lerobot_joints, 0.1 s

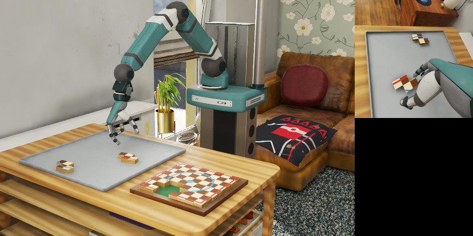R joints 7 39 93 38 46, 618 -38 100, -22 47 -86, 56 -66 -50, 44, tips 15 6 124, 15 87 125, 7 43 74. Torso joints 561. Base. Camera 1786 1024 610, -79 -56 -27, -58 82 0
{"j1.pos": 7.4, "j2.pos": 39.2, "j3.pos": 92.9, "j4.pos": 38.3, "j5.pos": 46.3, "grip.pos": 46, "thumb_x.pos": 15.3, "thumb_y.pos": 6.2, "thumb_z.pos": 124.3, "index_x.pos": 15.1, "index_y.pos": 87.0, "index_z.pos": 125.2, "middle_x.pos": 6.5, "middle_y.pos": 43.2, "middle_z.pos": 73.9, "t1.pos": 561.0, "forward.pos": 0.0, "left.pos": 0.0, "turn_left.pos": 0.0}

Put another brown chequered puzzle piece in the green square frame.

{"j1.pos": 6.7, "j2.pos": 36.4, "j3.pos": 98.9, "j4.pos": 26.4, "j5.pos": 27.0, "grip.pos": 46, "thumb_x.pos": 15.2, "thumb_y.pos": 7.0, "thumb_z.pos": 124.3, "index_x.pos": 15.1, "index_y.pos": 87.2, "index_z.pos": 125.2, "middle_x.pos": 6.6, "middle_y.pos": 43.2, "middle_z.pos": 74.0, "t1.pos": 561.0, "forward.pos": 0.0, "left.pos": 0.0, "turn_left.pos": 0.0}
